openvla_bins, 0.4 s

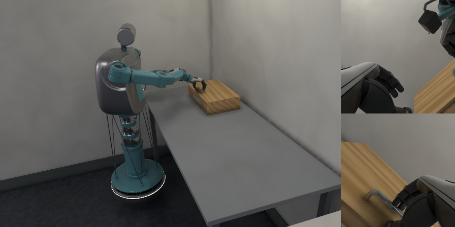R 238 -189 2219, 33 81 48, 91 -41 7, 30, tips 15 24 124, 21 69 126, 5 69 125. L 107 -301 2339, 75 49 44, -61 77 19, 32, tips 15 -23 124, 21 -71 125, 4 -71 125. Base. Camera 963, -8 -89 -44

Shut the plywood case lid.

128 127 128 128 128 128 78 128 129 128 128 128 128 128 128 128 128 128 128 128 128 128 84 128 128 128 128 128 128 128 128 128 128 128 128
